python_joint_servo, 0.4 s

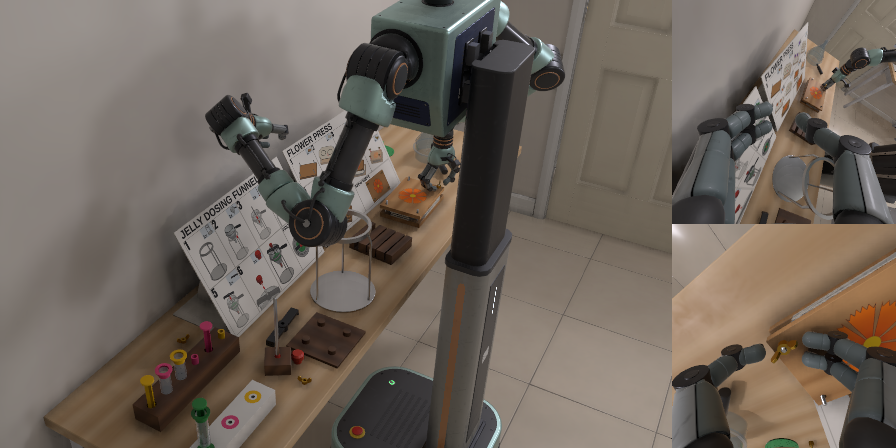R joints -48 39 108 30 -58 -47, 155 -395 48, 0 0 -100, 49 87 0, 36, tips 0 -27 129, 12 26 130, -12 26 131. L joints 2 30 124 83 -92 63, 399 134 388, 6 -80 -59, -89 -32 34, 25, tips 0 22 145, 12 -20 146, -12 -21 146. Torso joints 914. Base. Camera -539 1473 1229, 41 -72 -56, -87 -50 1
right.servo_j([-0.830, 0.679, 1.890, 0.526, -1.008, -0.826])
right.gripper.move(0.036)
right.move_thumb(0.000, -0.027, 0.129)
right.move_index(0.012, 0.026, 0.130)
right.move_middle(-0.012, 0.026, 0.131)
left.servo_j([0.037, 0.517, 2.159, 1.449, -1.606, 1.091])
left.gripper.move(0.025)
left.move_thumb(0.000, 0.022, 0.145)
left.move_index(0.012, -0.020, 0.146)
left.move_middle(-0.012, -0.021, 0.146)
torso.move(0.914)
base.move(0.000, 0.000, 0.000)

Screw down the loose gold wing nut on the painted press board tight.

right.servo_j([-0.828, 0.678, 1.891, 0.522, -1.011, -1.750])
right.gripper.move(0.027)
right.move_thumb(0.000, -0.022, 0.129)
right.move_index(0.012, 0.021, 0.130)
right.move_middle(-0.012, 0.021, 0.131)
left.gripper.move(0.026)
